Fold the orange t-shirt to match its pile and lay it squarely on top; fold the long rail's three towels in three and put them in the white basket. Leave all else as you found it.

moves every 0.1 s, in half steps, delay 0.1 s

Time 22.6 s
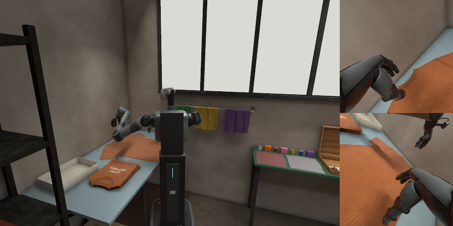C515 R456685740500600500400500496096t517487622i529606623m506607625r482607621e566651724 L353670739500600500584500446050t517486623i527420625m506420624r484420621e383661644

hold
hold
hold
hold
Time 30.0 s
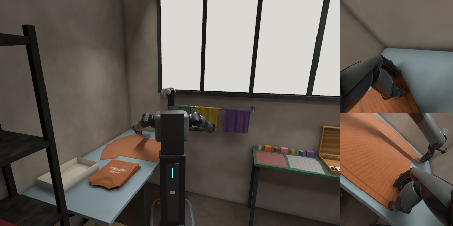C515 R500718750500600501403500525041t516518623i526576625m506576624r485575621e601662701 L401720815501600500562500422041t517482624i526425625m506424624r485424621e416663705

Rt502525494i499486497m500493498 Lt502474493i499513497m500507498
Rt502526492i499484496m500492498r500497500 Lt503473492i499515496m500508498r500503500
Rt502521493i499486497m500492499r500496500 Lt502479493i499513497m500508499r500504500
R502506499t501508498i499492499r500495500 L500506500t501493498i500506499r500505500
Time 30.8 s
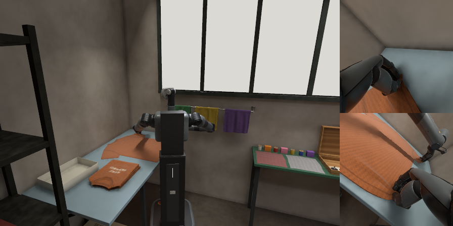C515 R500719750500600501403499526006t518541620i525562623m506565623r486563621e601662701 L401721815500600501562501422005t518459620i525440622m506435623r486436621e416663705

Rt499494503m500500501 Lt499507503i500497502
Ri500501501
Rt500495501i500502501m500501501r500501500 Lt500506502i500497501m500499501r500499500
Rt500492501i500504500m500502500r500505500 Lt500509502i500495501m500497501r500495500
Rt500490501i501506500m500503500r499508500 L499512498t500511502i501493501m500496501r499493500
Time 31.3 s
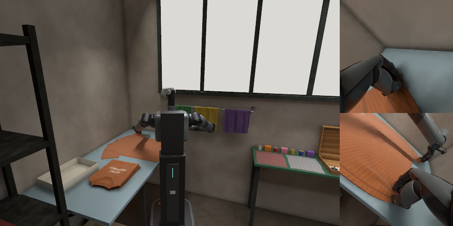C515 R500719750500600501403499526012t517535622i525562624m506565624r486561621e601662701 L401720815500600501562501422010t517463622i525438624m506436624r486439621e417663705

Ri501506501 Lt499512502r499494500
R501508502t500492502i500505502m500503501 Lt499511501i500495500m500496500
Rt499492501i500504501 L500512500t499512501i500495500
Rt499493501i500504501 Lt499512501m500497500
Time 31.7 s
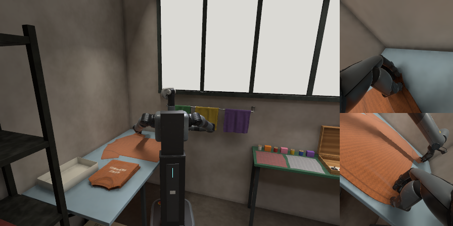C515 R500718750500600501403500526022t517528623i525566624m506567624r486568621e601662701 L401720815500600501562501422019t517468622i525433624m506433624r486432621e416663705

Rt499499500i500501500m500498500r500497500 Lt500505502i500500501m500500501r500502500
R502508499t500506499i500497499r501494500 L499510498t500498500i500501500r500504500
Rt501517497i499491498m500496499 Lt502483496i499509498m500504499
Rt503526492i499486496m500494497 Lt503470489i499517495m500509497r500503500
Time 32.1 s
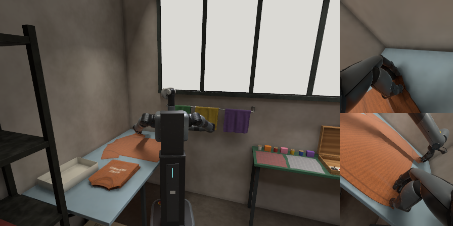C515 R500718750500600501403500526024t516526623i525567624m506567625r486566621e601662701 L401720815500600501562500422024t517472623i526431625m506432625r486434621e416663705

Rt503527490i499485495m500493497r500498500 Lt504468486i499519494m500510496
Rt503523489i499486495m500492497r500497500 L498508501t503477489i499515495m500509498r500503500
Rt503517492i499488496m500493498 L500508500t503485493i499512496r500503500
R501506502t502514494i499489497m500494499 Lt502488496i499511497r500504500
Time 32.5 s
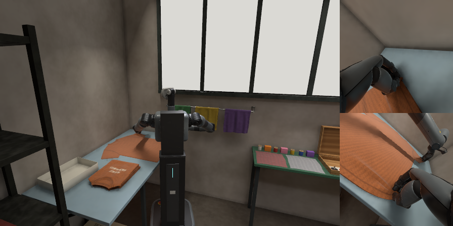C515 R500719750500600501403500526003t517543620i525560623m506563623r486562621e601662701 L401721815500600501562500422000t518453617i525440622m506439622r486437621e416663705

R501508502t502511496i499490497r500498500 Lt502492497i499509497m500505499r500504500
Rt501507498i499493498m500496499r500498500 Lt501498500i500506499m500504500r500504500
Rm500496499r500497500 Lt501500501i500504499m500503500r500503500
Rt502510497i499491498m500495499 L499512498t500501502r500502500
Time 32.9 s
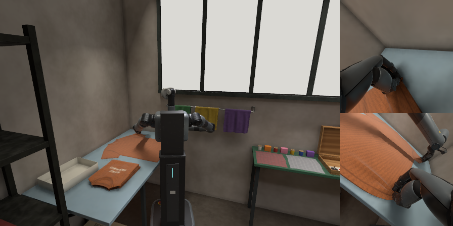C515 R500719750500600501403499526002t517542620i525559623m506562623r486559621e601662701 L401721815500600501562501422000t517453618i525441623m506440623r486442621e417663705

Rt502513495i499490497m500494499 L499512498t501499500r500502500
Rt504524488i499483494m500490497 Lt502490496i499508497m500505498
Rt504528485i498481492m500489496r500499500 Lt503484492i499512496m500507498
Lt504476486i499516493m500509496
Rt505528484i498480491m500488495r500498500 Lt504475486i499517493m500509496r500501500
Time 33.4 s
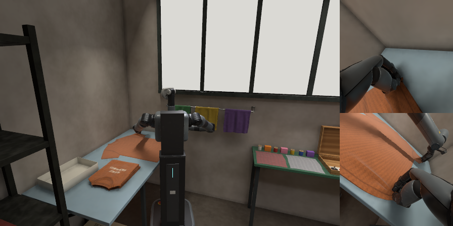C515 R500719750499600501403499525001t517542621i525558624m506561624r487557621e601662701 L401721815500600501562501422000t518454620i524443623m506442623r487444621e416663705

Rt505528484 Lm500508496r500502500
R503508501 Li499515493
Rr500499500 Lt500513506i500495502m500497502r500502500
R499502503500500500500t505528484i498479491m500487495 L499502503500500500500t501510506i500499502m500501502r500505500
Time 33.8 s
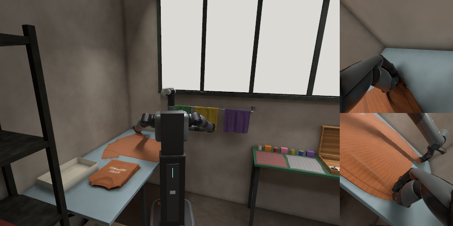C515 R500719750500600501403499526000t517543620i524558624m506561624r487555621e601662701 L401721815500600501562501422000t516448618i524445623m506445622r487446621e416664705

Lt501508506m500501502r500505500
Rt505529484r500499500 Li500503501m500503501r500505500
Lt500498501i500504501m500504501
Ri498479490m500487494r500499500 Lt500497500i500505500m500505500
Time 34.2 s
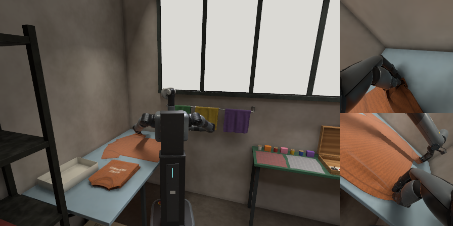C515 R500718750499600501403499526000t516543621i524557624m506560625r487554621e601662701 L401720815500600501562501422000t516456624i524445625m506447625r487452621e416663705

Li499507499m500505500
Rr500499500 Lt502489496i499508497m500503498
Lt504474489i499517493m500507496
Lt507461479i498524488m500511493
Lt507460478i498525488m500511494
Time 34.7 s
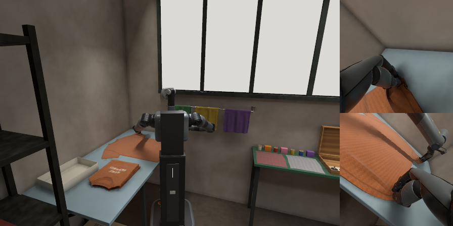C515 R500718750499600501403499526000t516543621i524557624m506560625r487553621e601662701 L401720815500600501562501422000t516455624i524447625m506450624r487452621e416663705

Li498525487
hold
hold
L499504498
L499498496
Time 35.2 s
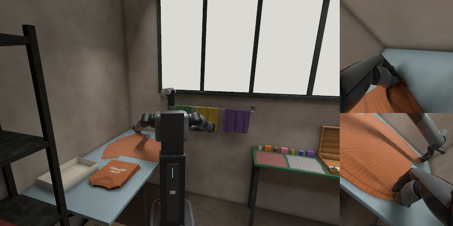C515 R500718750499600501403499526000t516543621i524557624m506560625r487553621e601662701 L401720815500600501562501422000t515451623i524447625m506449625r487452621e416663705

L500490496
L500482496
L500478494
L500478494
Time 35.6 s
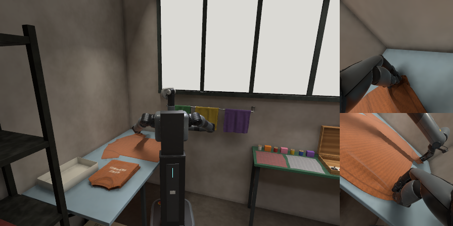C515 R500718750499600501403499526000t516543621i524557624m506560625r487553621e601662701 L401717814500600501562501422000t515451623i524447625m506448625r487452621e415664704

L500482496
L501486497
hold
L500498500
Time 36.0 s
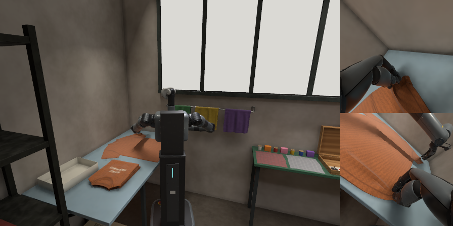C515 R500718750499600501403499526000t516543621i524557624m506560625r487553621e601662701 L401714813500600501562501422000t515451623i524447625m506448625r487452621e412664702

Lt502506501i500502499m500501500r500496500
hold
Li500502499
hold
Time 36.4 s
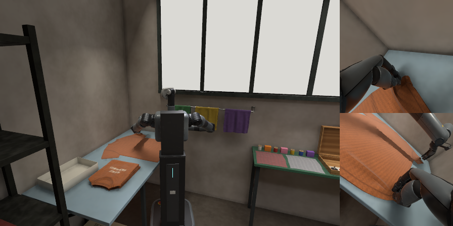C515 R500718750499600501403499526000t516543621i524557624m506560625r487553621e601662701 L401714813500600501562501422000t516456624i524447625m506449625r487449621e412664702

Lt501494498i500506498m500501499
Lt502489496i499508497m500503498
Lt502488495i499509496
Lt502487495i499510496
Lt503483493i499512495m500505498
Lt504478490i499515494m500506497
Lt503481491i499514494
Lt503485494i499511496m500504498
Lt503487495
Lt503486494
Lt502488495i499510496
Lm500503498
Lm500504498
Lt503485494i499511496
Lt503483493i499512495m500505498
Lt503484493
Lt503487495i499510496m500504498
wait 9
L502500499t502489495i499509496m500503498
L504502499500498500500t502494498i500505498m500501499r500499500
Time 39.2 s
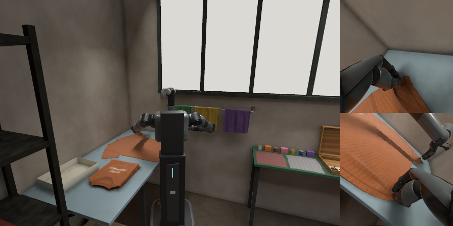C515 R500718750499600501403499526000t516543621i524557624m506560625r487553621e601662701 L401714813500600501562501422000t516455623i524448625m506450625r487448621e412664702

L505502496500496500500t501506500i500496499m500493500r499494500
L509502495498496501500t501505501i500498500m500496500r500497500
L510500494498496501500t500510501i501494500m500492501r499493500
L511500496500494500500t500505501i500498500m500498500r500498500
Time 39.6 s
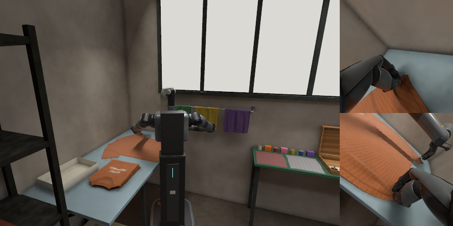C515 R500718750499600501403499526000t516543621i524557624m506560625r487553621e601662701 L402714812500600501564500423000t517459623i524445625m506445624r487445621e412664702

L509502495500494500500t500508500i501493500m500493500r499493500
L509502495497496499500t500502500i500498500m500499500r500499500
Lt500507500i501494500m500493500r499494500
L504500499500498500500t500510500i501490500m500490500r499490500
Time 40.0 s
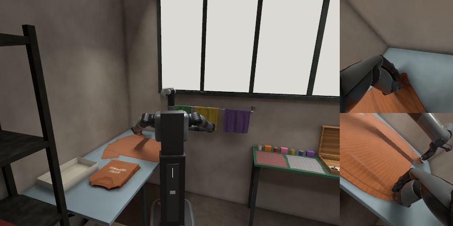C515 R500718750499600501403499526000t516543621i524557624m506560625r487553621e601662701 L404714810500600500567500426010t517466624i525440625m506440624r486439621e413665702

Lt500515500i501485500m500485500r499485500
L502500499t500518500i502483500m500484500r498483500
Lt500519500i502482500m500482500r499487500
Lr499488500
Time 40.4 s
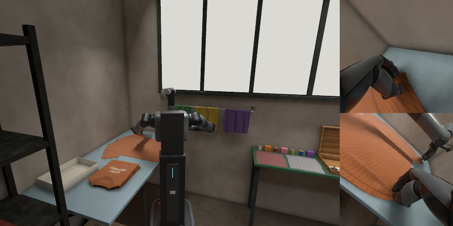C515 R500718750499600501403499526000t516543621i524557624m506560625r487553621e601662701 L405714810500600500567500426038t517480624i526426625m506426625r485425621e413665701

hold
hold
hold
L503506497
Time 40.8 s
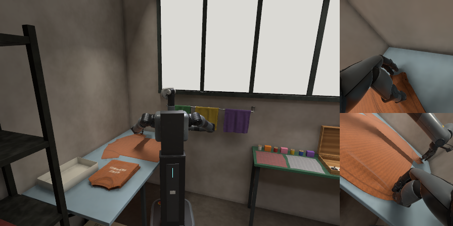C515 R500718750499600501403499526000t516543621i524557624m506560625r487553621e601662701 L405714810500600500567500426063t516493624i527413625m506413625r484414621e413665701

L504514494
L506516493
L506516493
L506516493500498500500
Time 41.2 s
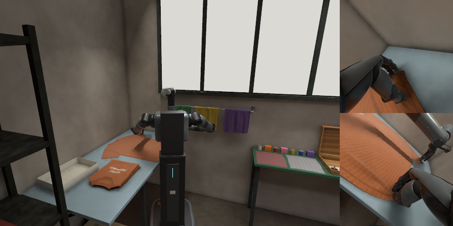C515 R500718750499600501403499526000t516543621i524557624m506560625r487553621e601662701 L405716809500600500567500426064t516494624i527413625m506413625r484413621e413667700

L506514493
hold
hold
hold
